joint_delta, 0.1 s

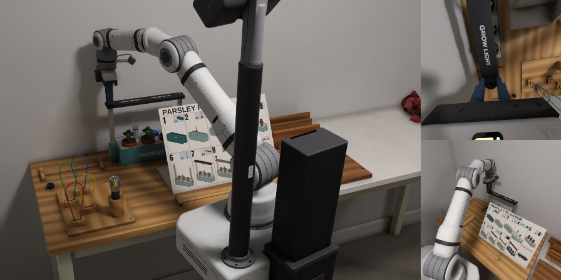R joints -12 47 55 0 78 116, 734 149 257, 1 0 -100, -97 23 0, 25. Torso joints 554. Base. Camera -875 784 984, 74 -50 -46, -55 -84 3

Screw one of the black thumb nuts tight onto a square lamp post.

R500501499499500770510 B500500500
